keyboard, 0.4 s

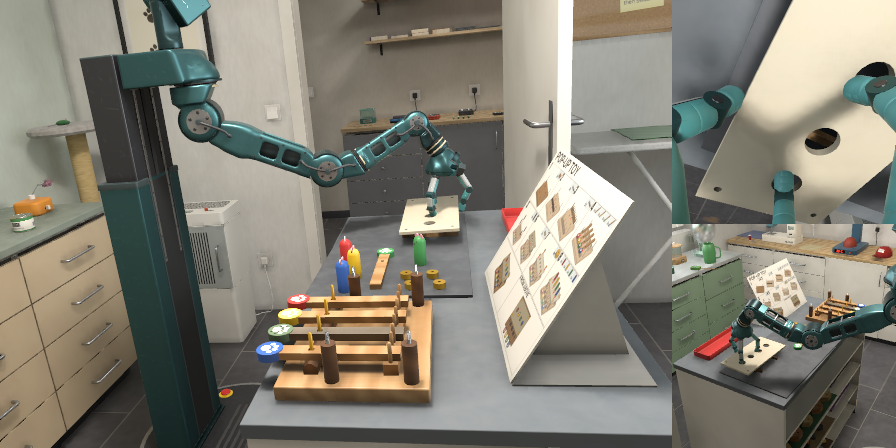R 260 407 1466, -1 100 0, -98 -1 20, 89, tips 0 -42 152, 50 29 152, -51 29 152. Base. Camera 466, -3 28 96, 100 10 0

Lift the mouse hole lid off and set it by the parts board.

> d3 x15 middle 1 0 -1
